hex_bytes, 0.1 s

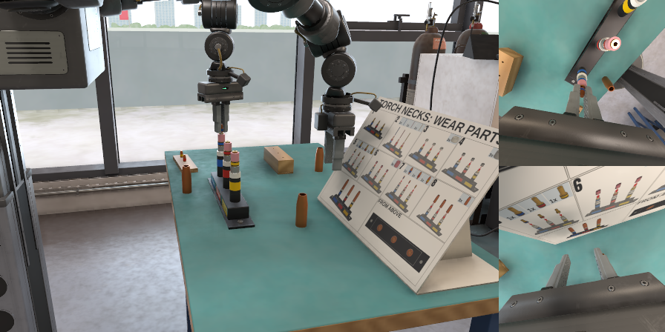R 195 282 902, 0 100 0, 14 0 -99, 45. L -73 242 1068, 0 100 0, -83 0 -56, 9. Base. Camera 414, 0 31 95, 100 -1 0

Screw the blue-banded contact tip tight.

800800800800800800962800800800800802AA0EFD800800800
